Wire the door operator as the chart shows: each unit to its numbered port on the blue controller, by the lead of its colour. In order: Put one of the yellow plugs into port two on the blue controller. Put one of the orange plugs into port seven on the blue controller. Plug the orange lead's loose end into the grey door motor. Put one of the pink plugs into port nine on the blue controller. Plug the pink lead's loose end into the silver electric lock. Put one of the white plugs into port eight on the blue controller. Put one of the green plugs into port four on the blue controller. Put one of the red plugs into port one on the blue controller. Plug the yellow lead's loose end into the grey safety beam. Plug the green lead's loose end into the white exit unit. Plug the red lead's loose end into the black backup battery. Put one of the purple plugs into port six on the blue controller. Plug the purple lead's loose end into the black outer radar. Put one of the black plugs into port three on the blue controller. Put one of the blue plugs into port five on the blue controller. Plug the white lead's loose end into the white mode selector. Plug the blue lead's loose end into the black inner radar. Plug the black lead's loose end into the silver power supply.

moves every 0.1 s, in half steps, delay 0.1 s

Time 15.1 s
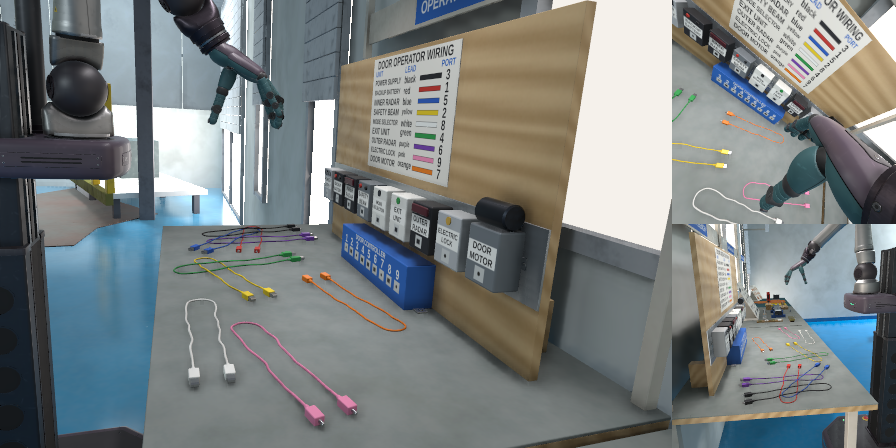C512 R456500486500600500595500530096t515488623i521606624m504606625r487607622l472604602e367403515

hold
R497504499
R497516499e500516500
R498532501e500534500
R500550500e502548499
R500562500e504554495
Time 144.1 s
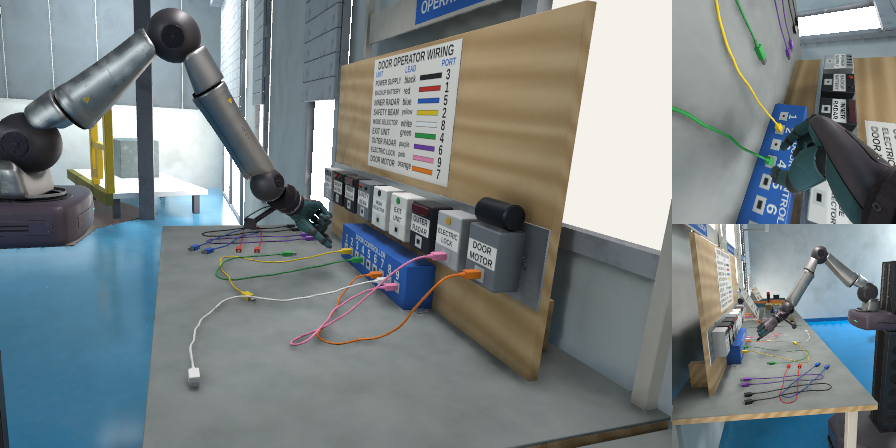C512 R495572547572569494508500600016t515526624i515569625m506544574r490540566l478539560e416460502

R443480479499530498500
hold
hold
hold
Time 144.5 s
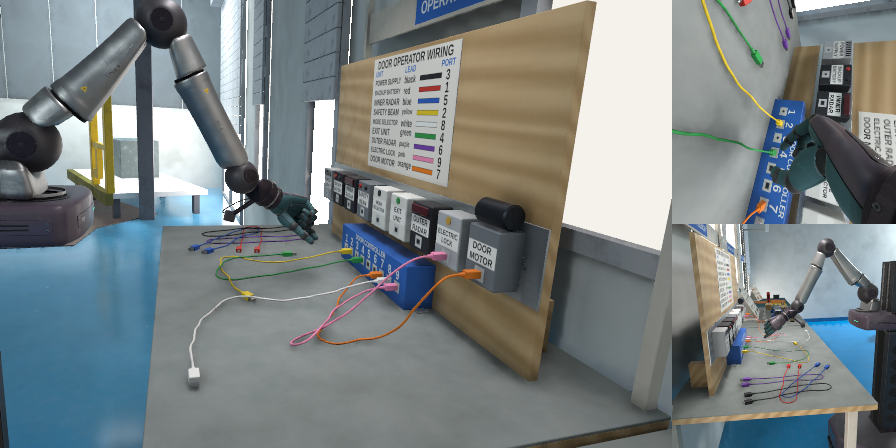C512 R488570544572568484521500598016t515526624i515569625m506544574r490540566l478539560e409455510

hold
hold
B500506500
B500519500
B500535500
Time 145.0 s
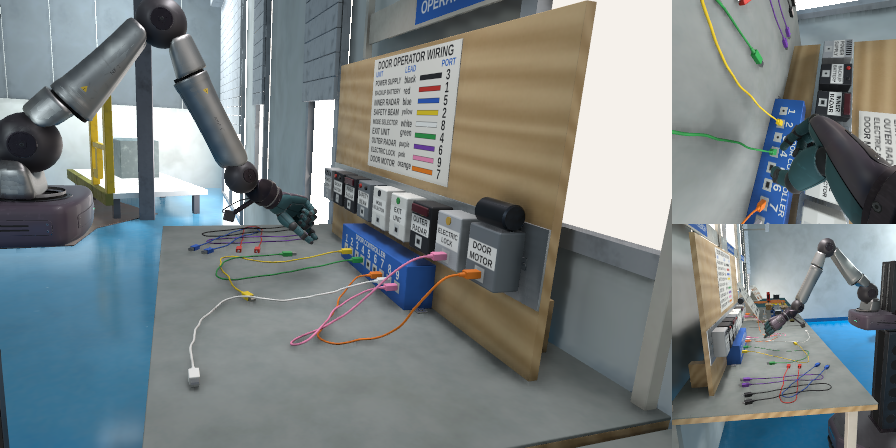C512 R488570545571568484521500598016t515526624i515569625m506544574r490540566l478539560e408455513

B500549500
B500556501
B500558501
B500553500
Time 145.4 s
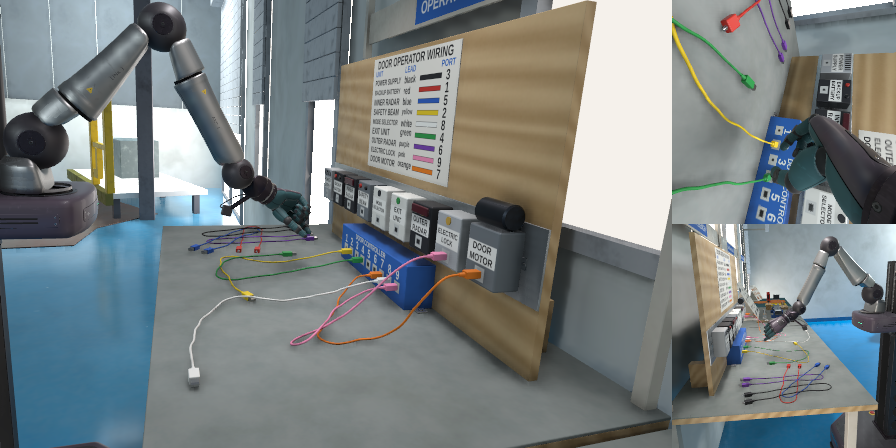C512 R482570566572568484521500598016t515526624i515569625m506544574r490540566l478539560e401455535

B500545500
B500531500
B500516500
hold
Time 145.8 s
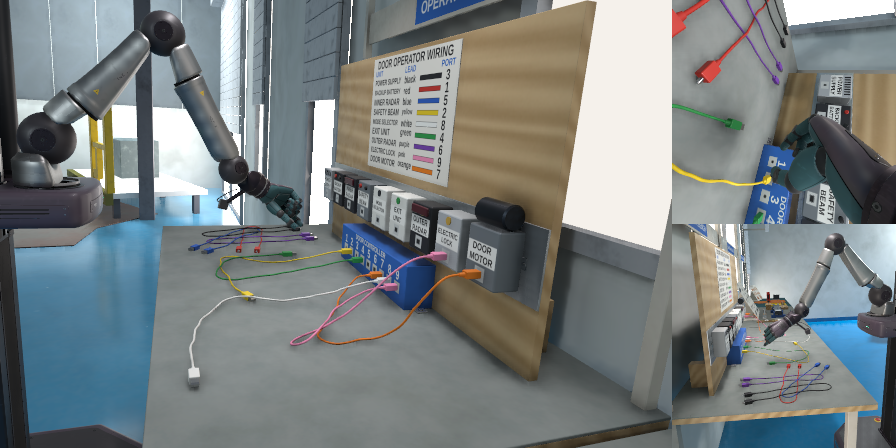C512 R476570583572568484521501598016t515526624i515569625m506544574r490540566l478539560e397455548

hold
hold
hold
hold
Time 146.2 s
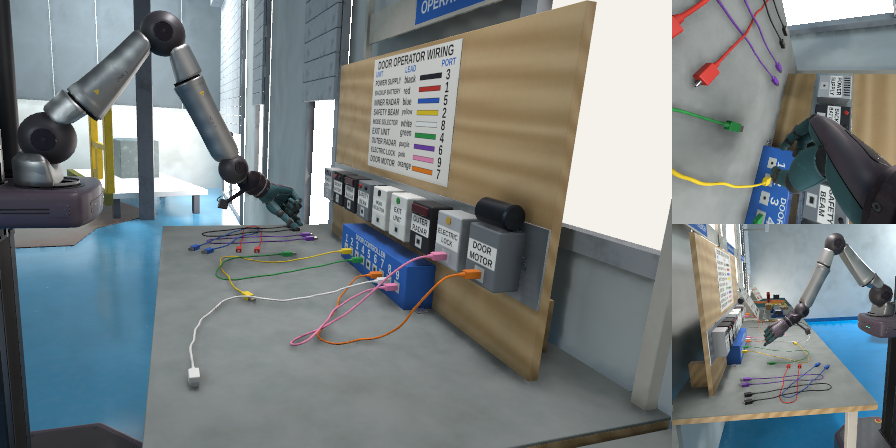C512 R477570582571568484521500598016t515526624i515569625m506544574r490540566l478539560e397455548

hold
hold
R477498513500508500500
R458500528500516500500
